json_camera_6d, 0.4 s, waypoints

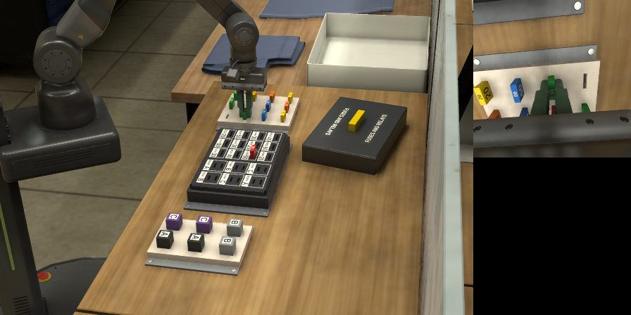R 23 -119 2065, 4 87 50, -97 -8 22, 8. Base. Camera 963, -4 -87 -50
{"arm": {"position": [0.023, -0.119, 2.065], "rotation": [-0.226, 0.495, -0.839, -0.973, -0.079, 0.216], "gripper": 0.008}, "base": [0.000, 0.000, 0.000]}

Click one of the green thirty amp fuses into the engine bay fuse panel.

{"arm": {"position": [0.020, -0.145, 2.040], "rotation": [-0.229, 0.494, -0.838, -0.972, -0.077, 0.220], "gripper": 0.000}, "base": [0.000, 0.000, 0.000]}
